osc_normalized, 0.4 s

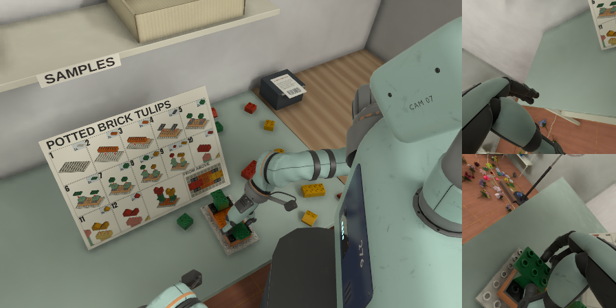R 247 -218 807, -1 0 -100, 78 63 -1, 23, tips 13 14 90, 14 62 90, 5 37 53. L 386 123 1014, 0 0 -100, -100 0 0, 81, tips 13 10 103, 18 -89 104, 3 -90 105. Base. Camera 226 253 1630, 7 -66 -75, -99 -16 4

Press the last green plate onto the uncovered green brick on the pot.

[-0.004, 0.000, 0.092, 0.000, 0.000, 0.000, 0.43, 0.000, 0.015, 0.003, -0.002, -0.001, 0.008, 0.000, -0.001, 0.046, 0.000, 0.000, 0.000, 0.000, 0.000, 0.000, -1.00, 0.000, 0.000, 0.000, 0.000, 0.000, 0.000, 0.000, 0.000, 0.000, 0.000, 0.000, 0.000]
